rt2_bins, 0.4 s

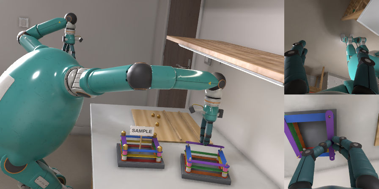R 423 -614 95, -1 0 -100, 65 76 0, 1, tips 0 -9 145, 12 9 146, -12 9 146. L 264 390 236, 0 -1 -100, 0 -100 1, 126, tips 0 75 145, 12 -74 147, -12 -74 147. Base. Camera -450 -1351 537, 58 78 -25, 82 -57 11

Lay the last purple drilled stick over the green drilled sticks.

0 128 128 119 128 128 128 255 128 128 128 128 128 128 128 128 128 128 128 128 128 128 128 0 128 128 128 128 128 128 128 128 128 128 128 128
